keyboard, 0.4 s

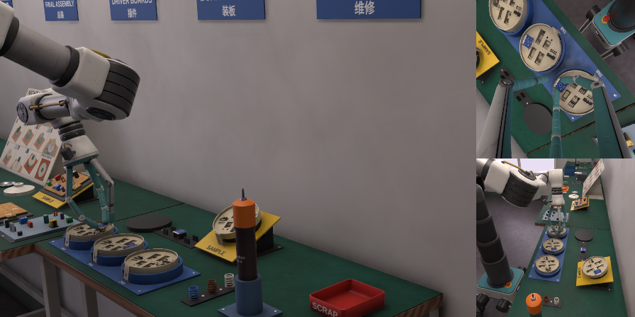R -342 502 1595, 28 94 -19, -78 34 53, 28, tips 0 -25 199, 16 10 201, -15 10 200. Camera 1344, -1 23 97, 100 6 0

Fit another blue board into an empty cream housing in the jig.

> f10 x16
